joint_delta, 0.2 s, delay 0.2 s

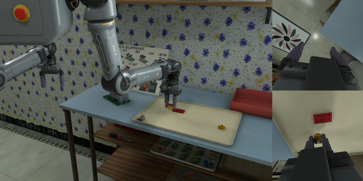R joints 5 4 37 84 13 -91 -30, 373 -521 59, 0 0 -100, -35 -94 0, 30. L joints 5 -2 -17 97 0 -103 16, 446 125 131, 0 0 -100, 0 -100 0, 94. Torso joints 561. Base. Camera -807 -444 626, 92 8 -38, 8 -100 -1

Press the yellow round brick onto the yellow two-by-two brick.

R492487389553462461486470 B500500500
